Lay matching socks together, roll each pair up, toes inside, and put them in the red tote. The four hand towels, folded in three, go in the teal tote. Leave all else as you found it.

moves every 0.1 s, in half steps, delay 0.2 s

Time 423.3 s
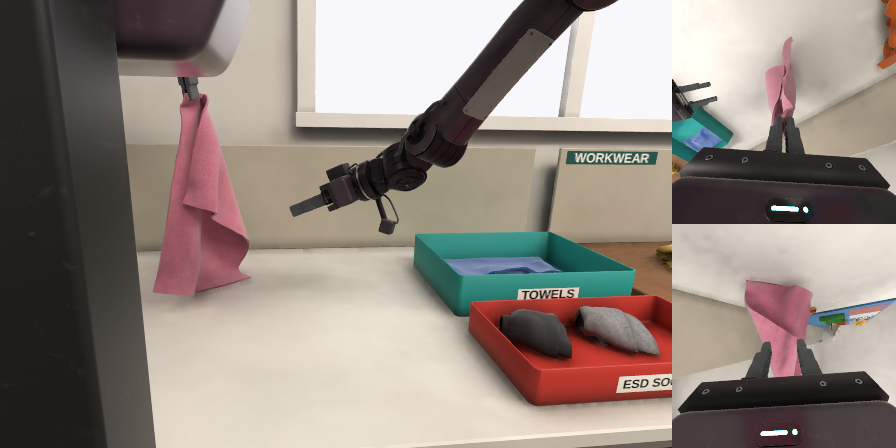C515 R484546449416542534463500407036e572457384 L432496469510599514417501556004e366416413

hold
hold
hold
hold
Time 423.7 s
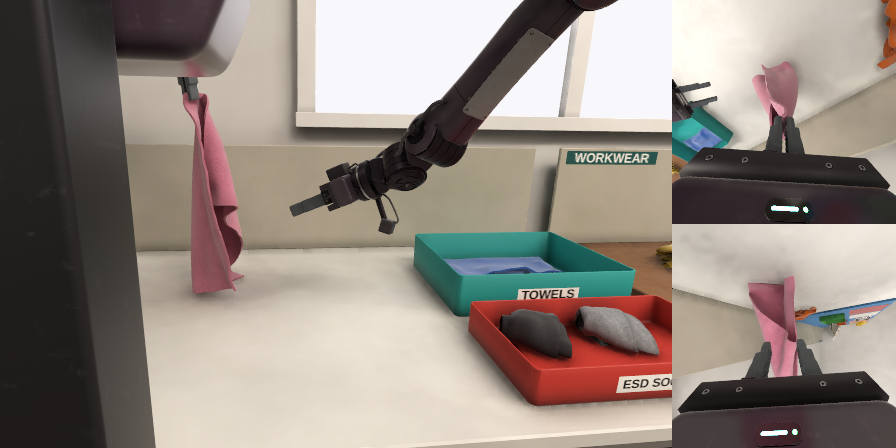C515 R484545449416542534463500407036e572457384 L432496469510598514417501556004e366416413

hold
hold
hold
hold
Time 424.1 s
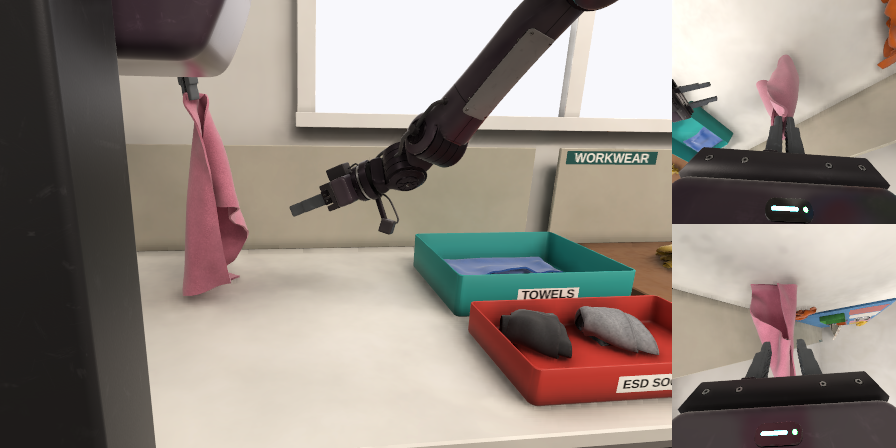C515 R484545449416542534463500407036e572457384 L432496469510599514417501556004e366416413

hold
hold
hold
hold
